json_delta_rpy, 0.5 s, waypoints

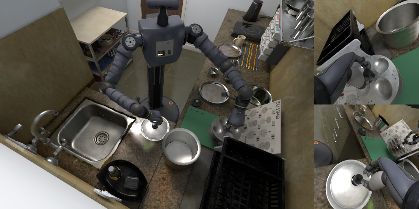R 495 -170 102, 0 0 -100, 0 100 0, 16, tips 15 32 125, 21 62 125, 4 62 125, -13 62 121, -27 64 109. L 699 230 199, 0 0 -100, -83 55 0, 23, tips 15 -26 124, 24 -61 125, 10 -66 125, -10 -43 56, -22 -42 51. Base. Camera 1012 -303 1028, -56 16 -81, 26 96 1

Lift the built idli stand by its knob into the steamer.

{"right": {"position": {"x": -0.9, "y": -0.3, "z": 0.5}, "rotation": {"roll": 0.0, "pitch": -0.1, "yaw": 0.0}, "thumb": {"thumb_x": -0.1, "thumb_y": 0.4, "thumb_z": 0.1}, "index": {"index_x": 0.3, "index_y": -0.5, "index_z": 0.6}, "ring": {"ring_x": 0.0, "ring_y": 0.1, "ring_z": 0.0}, "little": {"little_x": 0.0, "little_y": 0.1, "little_z": 0.0}}, "left": {"position": {"x": -1.0, "y": -0.5, "z": -7.3}, "rotation": {"roll": 0.2, "pitch": -0.1, "yaw": -0.1}, "grip": 0.05, "thumb": {"thumb_x": 7.0, "thumb_y": -43.0, "thumb_z": -21.0}, "index": {"index_x": -3.0, "index_y": 14.0, "index_z": -6.0}, "middle": {"middle_x": -5.2, "middle_y": 25.6, "middle_z": -13.5}, "ring": {"ring_x": -0.1, "ring_y": -0.3, "ring_z": -0.1}, "little": {"little_x": 0.4, "little_y": 0.0, "little_z": -0.1}}, "base": {"forward": -0.1, "left": 0.0, "turn_left": 0.0}}
